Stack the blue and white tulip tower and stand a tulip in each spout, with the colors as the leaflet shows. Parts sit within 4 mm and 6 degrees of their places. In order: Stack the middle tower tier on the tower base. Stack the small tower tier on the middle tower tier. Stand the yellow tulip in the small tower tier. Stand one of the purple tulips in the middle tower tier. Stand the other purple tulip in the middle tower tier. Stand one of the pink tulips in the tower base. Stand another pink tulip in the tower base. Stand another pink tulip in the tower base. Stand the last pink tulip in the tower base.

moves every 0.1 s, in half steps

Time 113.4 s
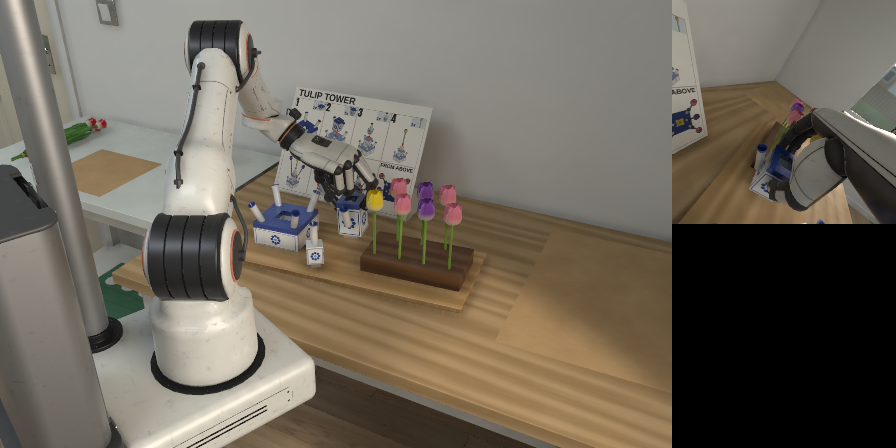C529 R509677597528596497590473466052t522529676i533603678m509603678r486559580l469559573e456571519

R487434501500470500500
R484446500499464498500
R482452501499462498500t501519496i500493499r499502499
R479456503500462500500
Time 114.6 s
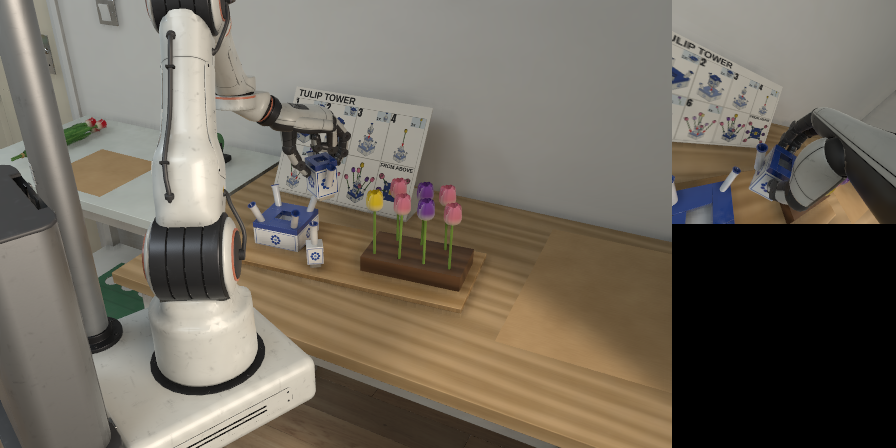C529 R491657604522596518586473543052t522529676i534603678m509603678r485561579l468560572e452544489

R463496512503462501500
R463500512501462502500
R464502513501462502500
R464508513501464502500
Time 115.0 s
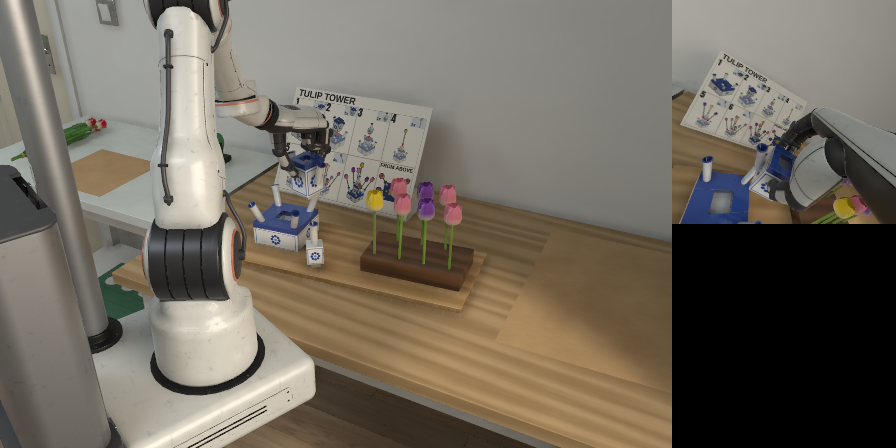C529 R481658608515596524568473568052t522529676i534603678m509603678r485561579l468560572e452542485

R464510513503462501500
R464516513503462501500
R465520511501466502500
R466526510501472502500
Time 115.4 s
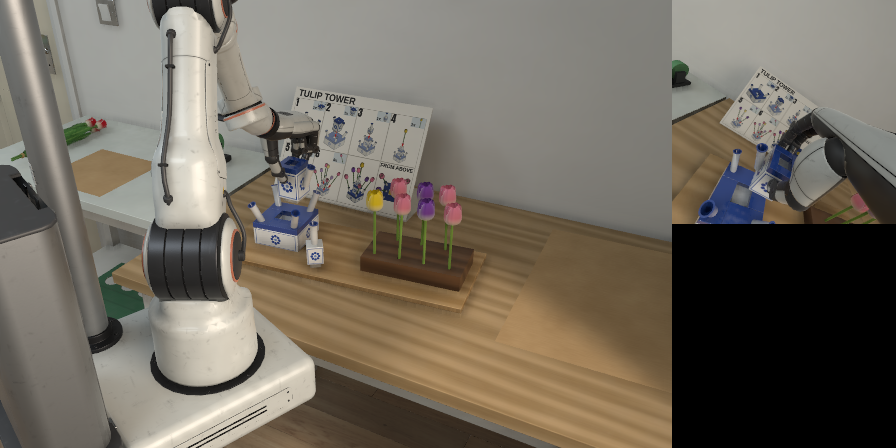C529 R472663611508596527547473584052t522529676i534603678m509603678r485561579l468560572e454542485

R469530510501480502500
R477532508501488502500
R487528505503494501500
R497516502
